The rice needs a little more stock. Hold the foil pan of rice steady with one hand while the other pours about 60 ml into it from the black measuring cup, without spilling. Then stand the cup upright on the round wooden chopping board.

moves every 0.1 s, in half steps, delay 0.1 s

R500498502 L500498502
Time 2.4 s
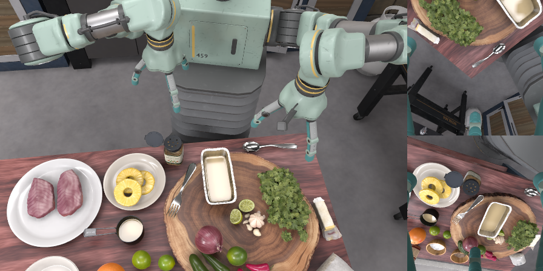C559 R477673393500600500599500487142t500418647i571541647m429541647e410633391 L552663355500600500401500512142t500582647i571459647m429459647e614621383

R501502504 L500502502
R501512504e498516500 L500512502e497516496
R499526504e498530500 L499526504e497530496
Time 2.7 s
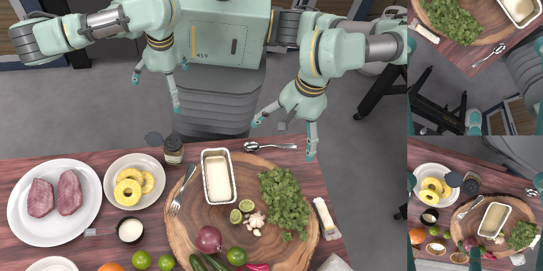C559 R478673393500600500599500487142t500418647i571541647m429541647e411634391 L552663354500600500401500513142t500582647i571459647m429459647e614621383

R498542502e498546500 L499542504e497544496
R498554502e498554498 L498552502e499552496
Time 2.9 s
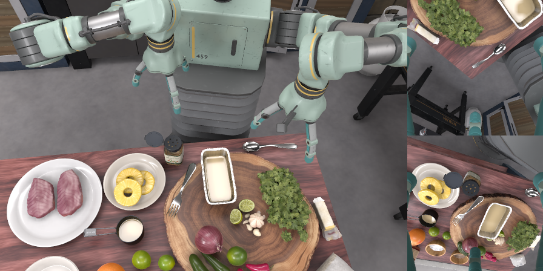C559 R478676393500600500599500487142t500418647i571541647m429541647e410636390 L552666355500600500401500512142t500582647i571459647m429459647e614623383

R500554502e498556498 L500554502e499554496
R500550502e500552500 L500550502e497552496
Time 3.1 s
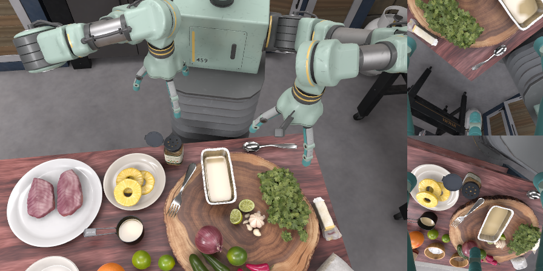C559 R477681393500600500599500487142t500418647i571541647m429541647e410641390 L552671355500600500401500513142t500582647i571459647m429459647e615628383

R501546504e500552500 L501546504e497550496
R501546504e500550500 L499546504e497550496
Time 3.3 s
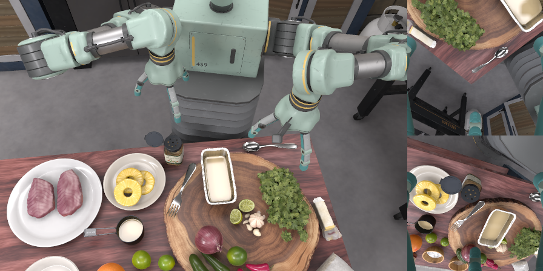C559 R477686393500600500599500487142t500418647i571541647m429541647e410646390 L552676354500600500401500513142t500582647i571459647m429459647e615633383

R499546504e498550500 L499544504e497548496
R498540502e498546502 L498540502e496544499
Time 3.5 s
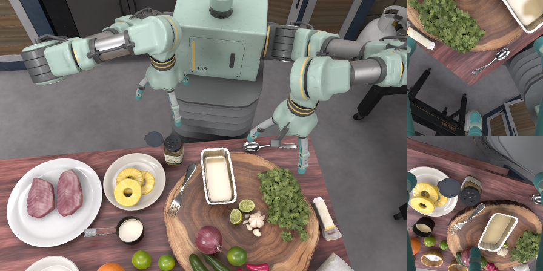C559 R478691393500600500599500487142t500418647i571541647m429541647e410650390 L552681355500600500401500513142t500582647i571459647m429459647e615638383

R498542502e498546500 L498542502e496546499
R500544502e500548500 L498544502e498548498
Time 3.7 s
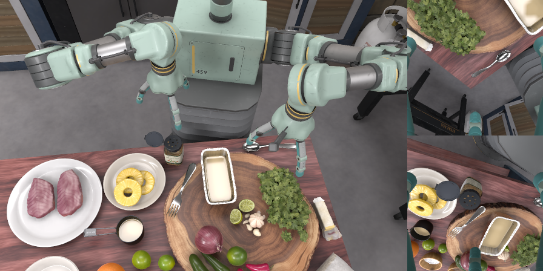C559 R477695393500600500599500488142t500418647i571541647m429541647e410655390 L552685355500600500401500513142t500582647i571459647m429459647e615642383

R501546504e500550500 L501546504e497550496
R501546504e500550500 L501544504e498550498
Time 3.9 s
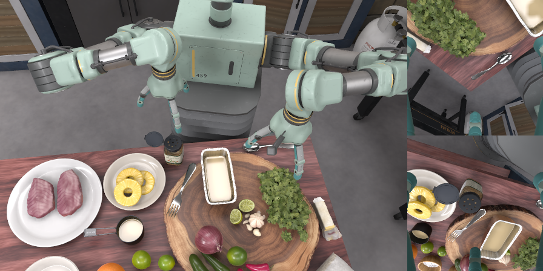C559 R477699393500600500599500487142t500418647i571541647m429541647e410659390 L552689355500600500401500513142t500582647i571459647m429459647e615646383

R500540502e500546502 L500540502e496546499
R500530502e501538504 L500530502e494538501
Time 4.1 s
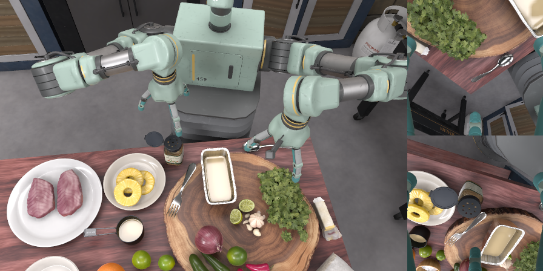C559 R477705393500600500599500487142t500418647i571541647m429541647e410666390 L552695355500600500401500513142t500582647i571459647m429459647e615653383

hold
hold
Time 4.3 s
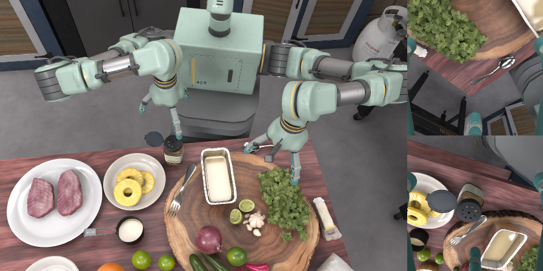C559 R478708393500600500599500487142t500418647i571541647m429541647e410667390 L552698354500600500401500512142t500582647i571459647m429459647e614655383

hold
hold
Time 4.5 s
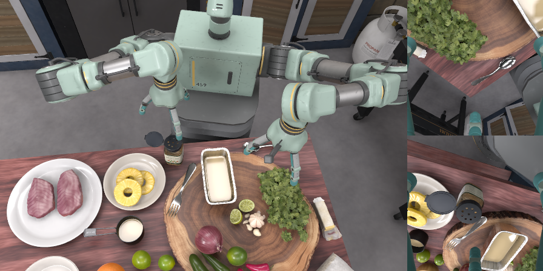C559 R478708393500600500599500488142t500418647i571541647m429541647e411668391 L552698355500600500401500513142t500582647i571459647m429459647e614656383

hold
L498500502
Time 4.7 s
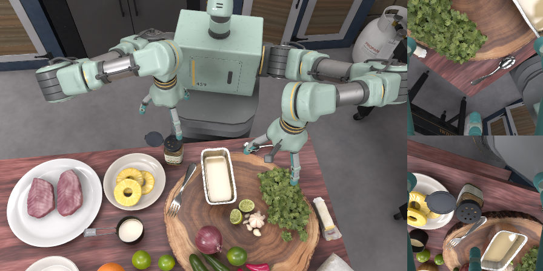C559 R478708393500600500599500488142t500418647i571541647m429541647e411668391 L552698355500600500401500512142t500582647i571459647m429459647e614655383

R498500502t500502500i498499500m502499500 Lt500497500i498501500m502501500
R495498495496494501500t500511500i491495500m509495500 L496500503t500489500i490506500m510506500
R492496483494488501500t500512500i490494500m510494500 L494498501500498502500t500488500i490506500m510506500
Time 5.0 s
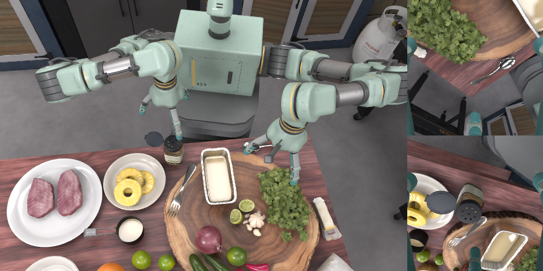C559 R477708393500600500599500488139t500422647i567539647m433539647e410668391 L552698355500600500401500512139t500578647i567461647m433461647e614656383

R485492468488480502500t500510500i491495500m509495500 L490498497t500490500i490505500m510505500
R480492454484472504500t500507499i491495499m509495499 L487498496499498504500t500493500i491505500m509505500
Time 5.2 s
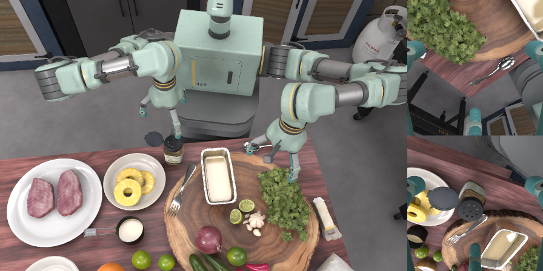C559 R477708391500600498600500492125t500429647i561535647m439535647e410668391 L552698354499600500401499512126t500571647i561465647m439465647e614656383

R476492443480464505500t500506500i492496500m508496500 L485500494499496504500t500495500i490506500m510506500
R473492437479460507500t500505500i497498500m503498500 L481500493499496504500t500495500i491506500m509506500
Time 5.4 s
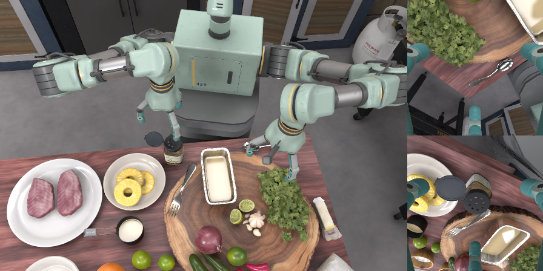C559 R475707386499600493600501502115t500434647i556533647m444533647e408666393 L550698354498600500401498511115t500566647i556467647m444467647e613656383

R473494435479460509500t500500501i497498500m503498500 L479502491499494506500t500494500i491506500m509506500
R473496437477460511500t500509502i482489500m518490500 L474504489499494506500t500493500i492505500m508505500
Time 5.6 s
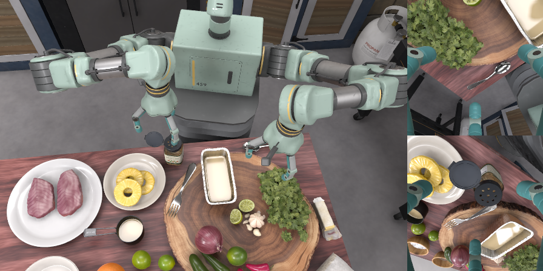C559 R472706379498599486599504515110t500436647i554531647m446531647e406665396 L549698353497600500401497510104t500563647i550471647m450471647e613656382

R475498439477460511500t500502500i499499500m501499500 L474506489499492508500t500492500i496502500m504502500
R475500439478458513500t500504499i496498500m504498500 L472508488499492508500t500492500i497501500m503501500
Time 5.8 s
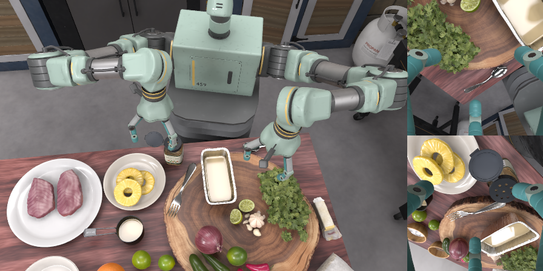C559 R470706373497598479596509527094t500440648i546526647m454527647e405664398 L546699351495600499400495507093t500559647i546474647m454474647e612657380

R475502439478460515500t500498498i508505499m492504499 L470510488499492510500t500501500i497501500m503501500
R476506441478460517500t500499499 L470512488499492510500t500491499i483510497m517510497
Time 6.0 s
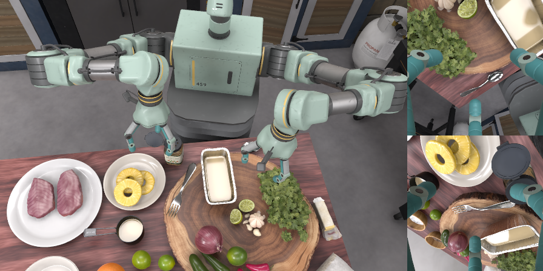C559 R467706366497596472591515539097t500440647i548527647m452528647e403664399 L543700350492600499400492505089t500554647i545474647m455474647e611658379

R476510443478460517500 L470514488499492510500t500497500i499501500m501501500
R476512443480462519500 L472516488499492510500t500496500m497498500
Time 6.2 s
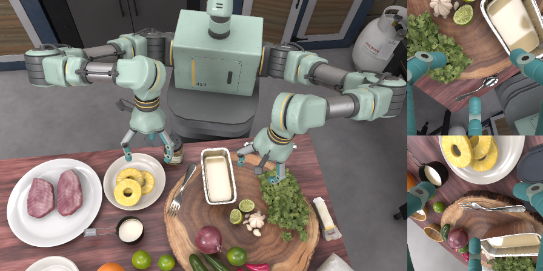C559 R464707359495593463582525552104t500439646i552530646m448530646e401665401 L540702348488599498401488501072t500550647i536480646m464480646e609661376

R476514445481462521500m499501500 L472520488501492508500
R478514444479464521500 L474522487501492508500
